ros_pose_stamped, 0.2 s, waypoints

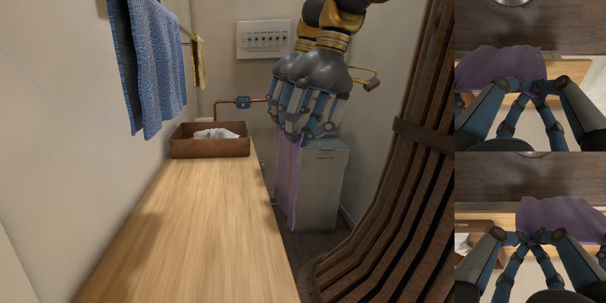R 395 -17 1043, 28 0 -96, 67 71 20, 9, tips 0 -16 176, 14 -2 176, -1 13 175, -15 0 176. L 394 148 1042, 28 0 -96, -68 70 -20, 8, tips 0 16 177, 14 3 176, -1 -11 174, -11 -1 173. Base. Camera 534 632 1202, 3 -93 -36, -100 -2 -3
right_pose: {position: {x: 0.3946, y: -0.0172, z: 1.0429}, orientation: {x: 0.376, y: 0.916, z: 0.053, w: 0.131}}
right_gripper: {position: 0.0091}
right_thumb: {thumb_x: 0.0000, thumb_y: -0.0158, thumb_z: 0.1762}
right_index: {index_x: 0.0139, index_y: -0.0020, index_z: 0.1761}
right_middle: {middle_x: -0.0006, middle_y: 0.0129, middle_z: 0.1747}
right_ring: {ring_x: -0.0145, ring_y: 0.0004, ring_z: 0.1756}
left_pose: {position: {x: 0.3941, y: 0.1478, z: 1.0423}, orientation: {x: -0.382, y: 0.914, z: -0.055, w: 0.127}}
left_gripper: {position: 0.0076}
left_thumb: {thumb_x: 0.0000, thumb_y: 0.0162, thumb_z: 0.1773}
left_index: {index_x: 0.0144, index_y: 0.0030, index_z: 0.1764}
left_middle: {middle_x: -0.0006, middle_y: -0.0110, middle_z: 0.1743}
left_ring: {ring_x: -0.0108, ring_y: -0.0008, ring_z: 0.1735}
base: {forward: 0.0000, left: 0.0000, turn_left: 0.000}

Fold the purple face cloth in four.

right_pose: {position: {x: 0.3955, y: -0.0175, z: 1.0428}, orientation: {x: 0.375, y: 0.915, z: 0.055, w: 0.140}}
right_gripper: {position: 0.0000}
right_thumb: {thumb_x: 0.0000, thumb_y: -0.0095, thumb_z: 0.1728}
right_index: {index_x: 0.0020, index_y: 0.0000, index_z: 0.1694}
right_middle: {middle_x: 0.0002, middle_y: 0.0041, middle_z: 0.1699}
right_ring: {ring_x: -0.0034, ring_y: 0.0002, ring_z: 0.1695}
left_pose: {position: {x: 0.3931, y: 0.1473, z: 1.0420}, orientation: {x: -0.382, y: 0.914, z: -0.055, w: 0.127}}
left_gripper: {position: 0.0000}
left_thumb: {thumb_x: 0.0000, thumb_y: 0.0078, thumb_z: 0.1725}
left_index: {index_x: 0.0017, index_y: 0.0002, index_z: 0.1688}
left_middle: {middle_x: 0.0003, middle_y: -0.0012, middle_z: 0.1688}
left_ring: {ring_x: -0.0031, ring_y: -0.0003, ring_z: 0.1692}
base: {forward: 0.0000, left: 0.0002, turn_left: 0.000}
